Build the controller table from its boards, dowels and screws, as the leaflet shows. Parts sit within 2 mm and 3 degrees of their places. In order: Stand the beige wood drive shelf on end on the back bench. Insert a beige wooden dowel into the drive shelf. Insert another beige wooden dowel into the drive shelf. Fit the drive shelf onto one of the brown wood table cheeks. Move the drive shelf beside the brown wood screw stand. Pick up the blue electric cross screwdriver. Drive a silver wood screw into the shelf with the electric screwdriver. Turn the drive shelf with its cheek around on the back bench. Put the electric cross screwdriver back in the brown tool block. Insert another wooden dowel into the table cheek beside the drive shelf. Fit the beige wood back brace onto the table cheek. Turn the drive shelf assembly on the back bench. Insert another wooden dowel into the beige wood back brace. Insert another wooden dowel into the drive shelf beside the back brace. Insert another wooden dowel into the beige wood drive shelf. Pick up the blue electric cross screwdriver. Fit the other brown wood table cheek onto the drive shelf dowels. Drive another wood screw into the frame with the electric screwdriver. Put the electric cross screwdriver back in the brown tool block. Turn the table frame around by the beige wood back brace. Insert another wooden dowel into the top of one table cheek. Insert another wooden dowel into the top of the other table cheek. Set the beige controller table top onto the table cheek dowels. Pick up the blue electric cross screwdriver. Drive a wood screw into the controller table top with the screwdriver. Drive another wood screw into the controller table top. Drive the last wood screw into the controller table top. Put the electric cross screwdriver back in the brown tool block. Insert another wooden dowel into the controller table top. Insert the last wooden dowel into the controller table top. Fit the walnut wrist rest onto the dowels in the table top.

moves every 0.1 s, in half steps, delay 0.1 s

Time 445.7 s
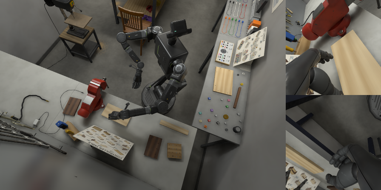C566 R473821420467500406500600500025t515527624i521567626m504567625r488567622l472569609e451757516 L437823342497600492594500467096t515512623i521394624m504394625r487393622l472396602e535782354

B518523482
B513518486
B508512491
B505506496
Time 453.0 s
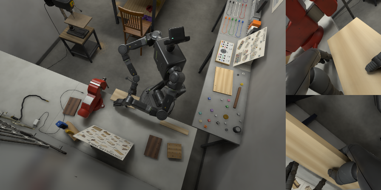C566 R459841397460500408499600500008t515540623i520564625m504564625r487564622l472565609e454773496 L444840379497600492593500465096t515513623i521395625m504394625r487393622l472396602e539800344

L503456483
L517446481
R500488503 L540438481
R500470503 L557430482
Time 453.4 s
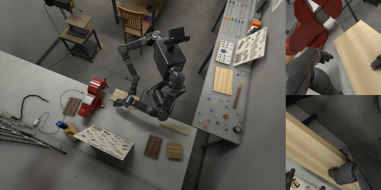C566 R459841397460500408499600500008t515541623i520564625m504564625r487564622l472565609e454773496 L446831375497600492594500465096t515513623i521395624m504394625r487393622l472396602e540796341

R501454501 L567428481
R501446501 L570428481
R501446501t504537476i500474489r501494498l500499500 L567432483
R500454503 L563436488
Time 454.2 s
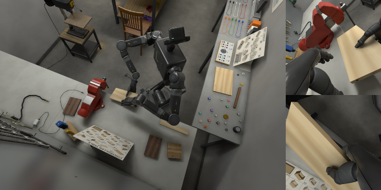C566 R459828397460500408500600500007t522542622i523567626m504562624r488559620l473562609e451762497 L469807369497600492594500465096t515513623i521395624m504394625r487393622l472396602e557783328

R500496503
hold
Rt496535478i497470487l500499500
hold
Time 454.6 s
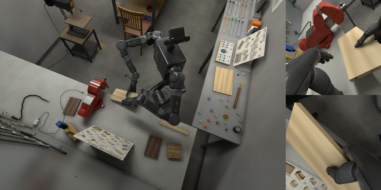C566 R459828397460500408500600500007t521543622i523567626m504562624r488559620l473561609e451762498 L469807368497600492594500465096t515513623i521395624m504394625r487393622l472396602e558782328

Rt495535478 Li498499500m500510500r500504501
Li496499499m500534493r500524499l501512505
Li495500499m501554471r501557481l505543504
Lm502547457r502558455l507562480
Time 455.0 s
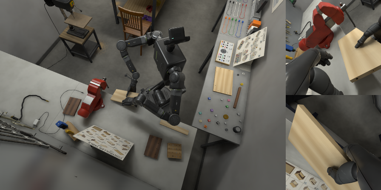C566 R459828397460500408500600500007t519543622i519567625m504563624r488559620l473560609e451762498 L469807368497600492594500465090t515513623i518394624m504420621r487411622l473404606e558782328

Rt496534479m501489495 Li498500500m502525463r502536452l505548456
Ll502520459
Lm500502493r501501490l500501478
Lm500500495l501500495
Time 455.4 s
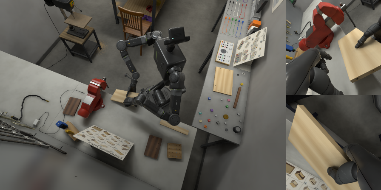C566 R459828397460500408500600500007t518543622i519567625m504563624r488559620l473560609e451762498 L469807368497600492594500465072t515513623i515394624m506456579r489461572l478462565e558782328

Rt495534479i501469487r500499500 Lm500500496r500499495l501499496
hold
hold
Lr500500499
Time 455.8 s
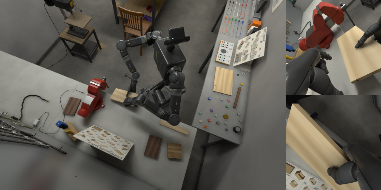C566 R459828397460500408500600500008t518542623i522566625m504564625r487561621l473560609e451762498 L469807368497600492594500465072t515513623i515394624m506456574r490460567l479461560e558782328

Rt495535479i498471487m501487494r501495499
hold
hold
hold
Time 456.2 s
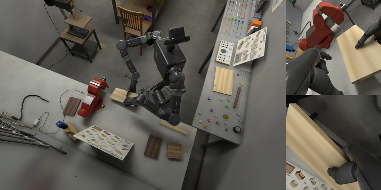C566 R459828397460500408500600500008t517542623i521566625m504563625r488561622l473560609e451762498 L469807368497600492594500465072t515513623i515394624m506457574r490460566l479461559e558782328

hold
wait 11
R497484506496502496500 L499498496499494501500t500496501i500509502
R494468508489504488500 L496500487497488503500t500491502i500515502
R488454514485508481500 L495502483497486503500t500489501i500516497
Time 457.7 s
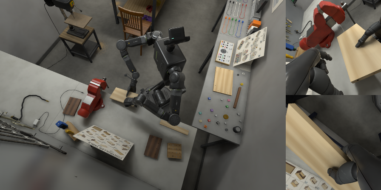C566 R459826397459499409503600498008t517542623i521566625m504563625r488561622l473560609e451762498 L469807367497600491594500467066t515510624i515400625m506457574r490460566l479461559e558782328

R487446518481510477500 L496502484496486501500t500488500i500511492
R484440518478510474500 L495502483496486501500t500490496i500510485
R483440517478512474500m501488494r501494498 L495502483496486501500t500490490i501510486
R481442518478512474500 L495502483496486501500t501488483i501510491
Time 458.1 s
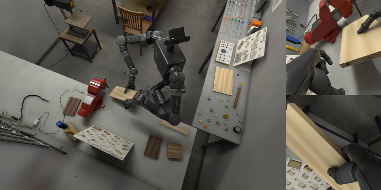C566 R455815401452495412520597483008t517542623i521566625m504563625r488561622l473560609e450760508 L467808363497599489597501477041t515495622i516419613m506457574r490460566l479461559e558782328

R483444517478510474500 L495502483496486501500t501490486i501510497
R480446519477510473500 L495502483497486503500t501489492i501510500
R480448519477510473500 L495502483497486503500t501490497i502511500
R481452521478510474500 L495502483496486501500t501488499i501505500
